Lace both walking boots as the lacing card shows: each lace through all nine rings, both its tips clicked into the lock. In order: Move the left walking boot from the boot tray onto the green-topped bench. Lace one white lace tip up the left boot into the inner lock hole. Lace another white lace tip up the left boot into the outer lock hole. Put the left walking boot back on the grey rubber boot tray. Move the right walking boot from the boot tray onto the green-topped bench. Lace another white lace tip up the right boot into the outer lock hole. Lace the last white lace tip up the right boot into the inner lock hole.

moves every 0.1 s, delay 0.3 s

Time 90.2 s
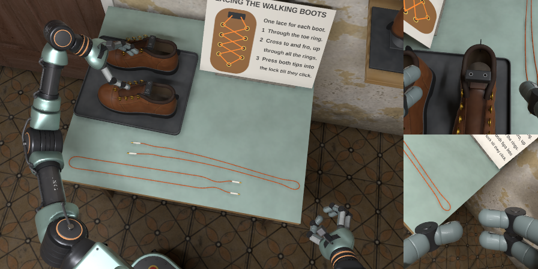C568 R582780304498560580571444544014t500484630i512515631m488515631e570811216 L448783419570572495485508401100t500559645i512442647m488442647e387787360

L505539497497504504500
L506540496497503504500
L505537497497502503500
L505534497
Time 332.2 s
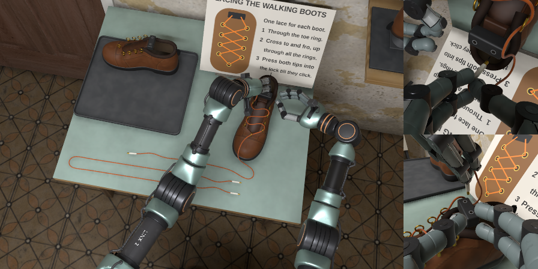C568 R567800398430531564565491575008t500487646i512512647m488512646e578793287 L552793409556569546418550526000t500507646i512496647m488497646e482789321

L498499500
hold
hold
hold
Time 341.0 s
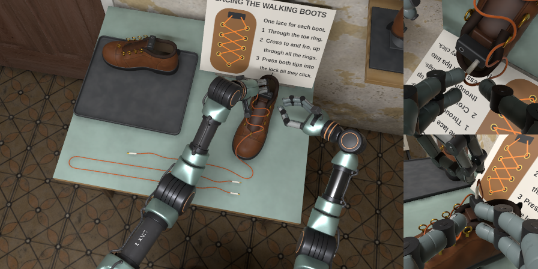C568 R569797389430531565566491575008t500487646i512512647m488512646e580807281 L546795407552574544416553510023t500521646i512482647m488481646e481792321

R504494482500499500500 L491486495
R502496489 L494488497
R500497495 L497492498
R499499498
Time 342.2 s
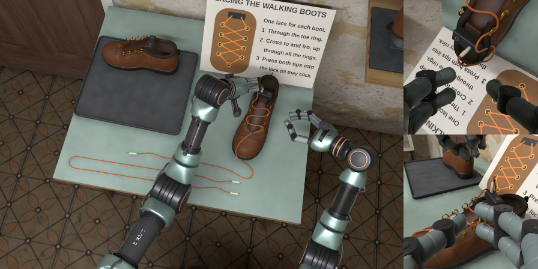C568 R571794377430531564565491575008t500487646i512512647m488512646e583813276 L539788404552574543416553510030t500524646i512477647m488477646e479792323

Rt500496501i500503501m500503501
Rt500485504i500518505m500516505
Rt500460506i500540505m500530506
Rt500453502i500550500m500545502
Rt500459497i500544495m500539498
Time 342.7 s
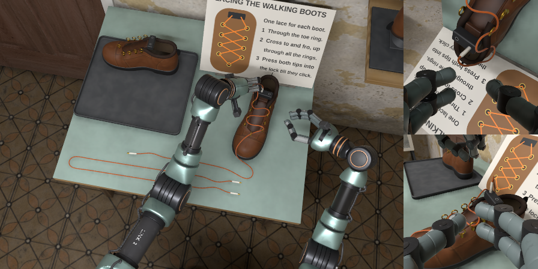C568 R571794378430531564565491575017t500482647i512517649m488517648e583813276 L539788404552574543416553510030t500524646i512477647m488477646e479792323

Rt500475494i500527494m500526496
R499499499t500485495m500519495
hold
hold
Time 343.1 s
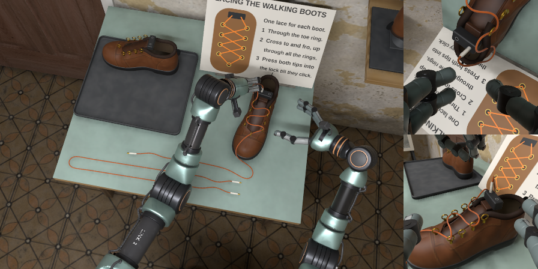C568 R571794378430531564565491575116t500433648i512569648m488562650e583813276 L539788404552574543416553510030t500524646i512477647m488477646e479792323

Rt500497499m500503499
R501498497502499498500t500508500i500492500m500492500 L498498498498498498500t500503500i500497500m500497500
R504497494506498493500t500512500i500488500m500489500 L495498497495494494500
R509496490513496486500t500512500i500489500m500489500 L492497495489489488500
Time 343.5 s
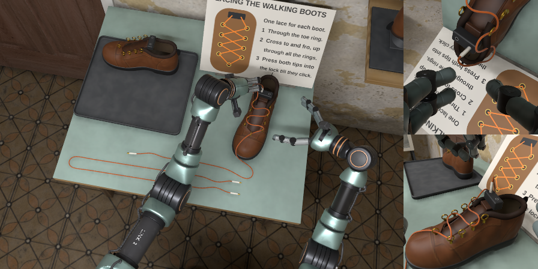C568 R571794378430531564565491575126t500425646i512573647m488573647e583813276 L539788404552574543416553510030t500524646i512477647m488477646e479792323

R514495485521493478500t500509499i500490499m500490499 L488497492482483482500
R517494481526491472500t500507499i500489499m500490499 L484496489476479477500
R518493478528489468500t500506500i500489500m500489500 L483496486472477475500
R517493477528488466500t500506500i500488500m500488500 L482495484470476475500
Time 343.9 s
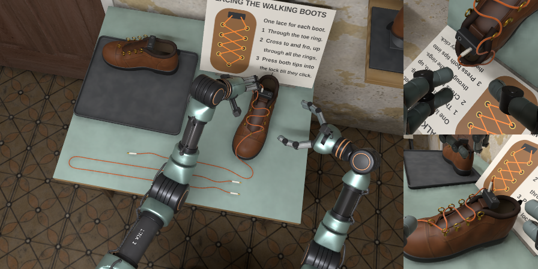C568 R574793375432533565559473576107t500437646i512561647m488561647e585814275 L537788403556573541422563494036t500527646i512474647m488474646e477794323

R516493476528487466500t500507500i500487495m500488496 L481495481469476477500
R514494476526487467500t500508500i500488491m500488492 L481495479468478479500
R512495476525486466500t500508500i500487485m500487485 L481495477466479479500
R510495477524485465500t500509497i500489489m500489488 L480496474465479481500
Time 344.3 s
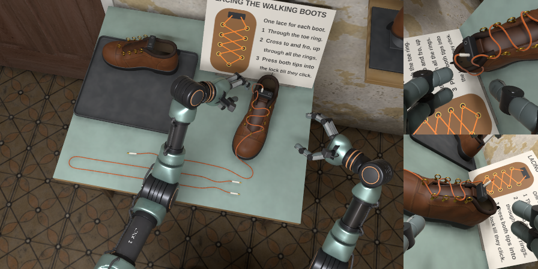C568 R582791365440540569516421559081t500446646i512544646m488545646e591817268 L529786397568567531461568438036t500527646i512474647m488474646e468802325

R509496476523485465500t500509493i500490493m500490492 L480497471463480483500
R508496475523484464500t500509489i500490497m500490497 L481497470465482486500
R506497475521483464500t500512487i500488499m500489499 L483497473470485489500
R504497475521482463500t500511491i500489500m500488500 L487498479477489492500
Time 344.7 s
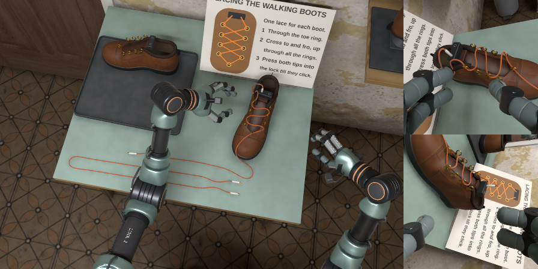C568 R586789356447545571468411533058t500456644i512530632m488531632e596819263 L522784388575562521495538408036t500527646i512474647m488474646e461807326

R503498475519482464500t500508495i500495500m500495500 L493499488487494495500
R502498475518482464500t500506498i500496500m500495500 L497500495494498498500
R501499474517480463500t500505500
R500500475516480464500t500508500
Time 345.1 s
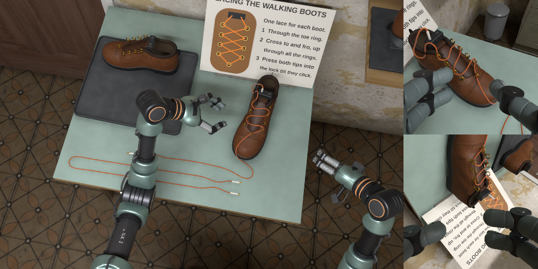C568 R589789345456552573419442492029t500471630i512517631m488518631e602821254 L516784378580559512517498401036t500527646i512474647m488474646e453812325

R499500477514481465500t500507500
R498500480512484470500t500506500
R498500485508488478500t500505500
R499500491504492488500t500501499i500498499m500498499
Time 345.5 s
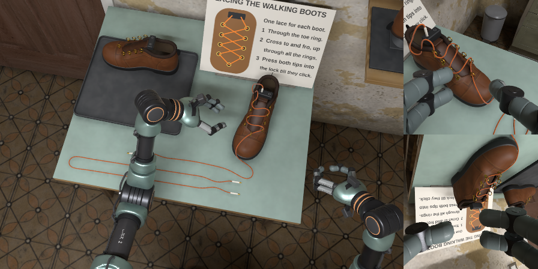C568 R589789335465558574408495461019t500479630i512515631m488515631e606821247 L516784378580559511517496402036t500527646i512474647m488474646e452812325

R500499496502496494500t500502500i500499500m500499500 L500499499
Rt500501499m500499499
R499499499t500501500i500501500m500501500
Rt500501500i500501500
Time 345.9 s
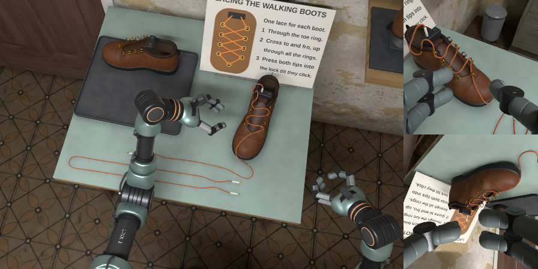C568 R588789331469560574415518450015t500482629i512514630m488514630e608821244 L516784378580559512517496401036t500527646i512474647m488474646e452812325

B499502504
B496509514
B492519530
B488528545
B483535559
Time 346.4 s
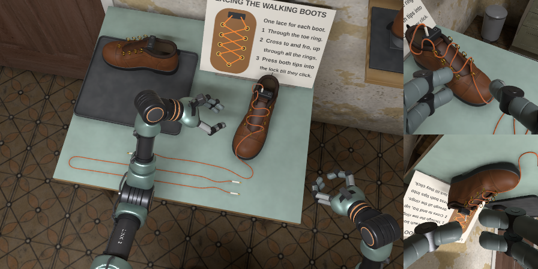C568 R587790331469560574416519449014t500484629i512515630m488515630e608821244 L514784378580559512518496402036t500527646i512474647m488474646e452812325

B480541568
B479543572
B478545575
B479542572
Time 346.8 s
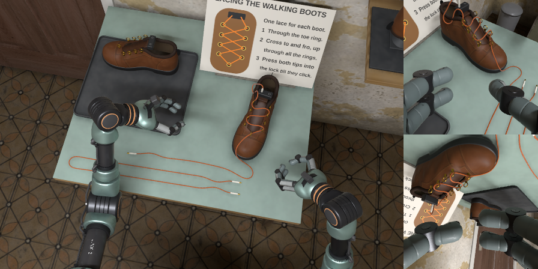C568 R551789344457560568425519436014t500484629i512515630m488515630e586821262 L472784379577559525533496406036t500527646i512474647m488474646e418812316

B481539566
B484533556
B489525542
B493515526
